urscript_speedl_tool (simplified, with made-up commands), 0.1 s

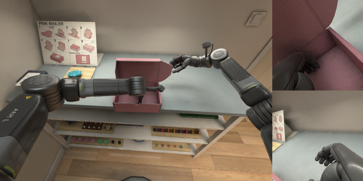R 206 413 571, -78 61 -11, -14 0 99, 48, tips 15 16 124, 21 78 125, 4 78 125, -12 79 122, -27 81 109. L 21 532 447, 1 100 1, -3 1 -100, 61, tips 15 -8 124, 21 -85 125, 4 -84 125, -13 -85 122, -28 -87 110. Base. Head 2 45. Camera 1409, 0 72 69, 100 0 0

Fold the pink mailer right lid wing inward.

right: speedl(in_tool([0.029, -0.004, 0.049, 0.00, 0.00, 0.00]), a=5)
right: rq_move(128)
right: set_thumb([0.000, 0.000, 0.000])
right: set_index([0.000, 0.000, 0.000])
right: set_middle([0.000, 0.000, 0.000])
right: set_ring([0.000, 0.000, 0.000])
right: set_little([0.000, 0.000, 0.000])
left: speedl(in_tool([0.000, 0.000, 0.000, 0.00, 0.00, 0.00]), a=5)
left: rq_move(93)
left: set_thumb([0.000, 0.000, 0.000])
left: set_index([0.000, 0.000, 0.000])
left: set_middle([0.000, 0.000, 0.000])
left: set_ring([0.000, 0.000, 0.000])
left: set_little([0.000, 0.000, 0.000])
set_base([0.000, 0.000, 0.00])
set_head([0.00, 0.00])
